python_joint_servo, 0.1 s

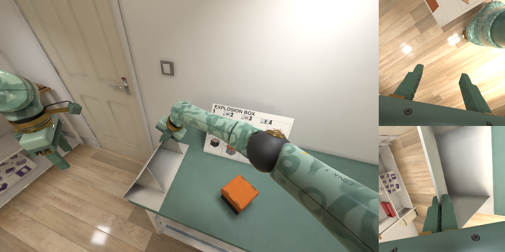R joints 72 -6 -79 43 97 -66 82, 569 113 1050, 18 47 -87, -29 -81 -50, 3. L joints -34 122 24 115 131 -78 -5, 383 361 1181, -1 -1 -100, -90 -43 1, 60. Torso joints 491. Base. Camera 110 0 1537, 75 -1 -66, -1 -100 0
right.servo_j([1.254, -0.108, -1.386, 0.749, 1.698, -1.146, 1.433])
right.gripper.move(0.003)
left.servo_j([-0.586, 2.125, 0.416, 2.008, 2.279, -1.360, -0.091])
left.gripper.move(0.060)
torso.move(0.491)
base.move(0.000, 0.000, 0.000)

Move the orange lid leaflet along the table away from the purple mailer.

right.servo_j([1.269, -0.095, -1.383, 0.778, 1.704, -1.167, 1.461])
right.gripper.move(0.000)
left.servo_j([-0.585, 2.125, 0.416, 2.009, 2.278, -1.361, -0.090])
